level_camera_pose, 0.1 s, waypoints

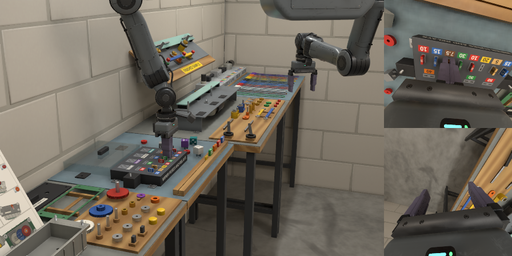R 486 434 2040, 0 100 0, -98 0 -21, 94. L -87 561 1545, 1 100 0, -33 0 -94, 4. Base. Camera 610, 0 29 96, 100 0 0
R622609760500600500402500479094 L478640636501600500467500406004 B500500500

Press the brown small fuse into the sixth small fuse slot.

L478640636500600500467500406017 B500500499
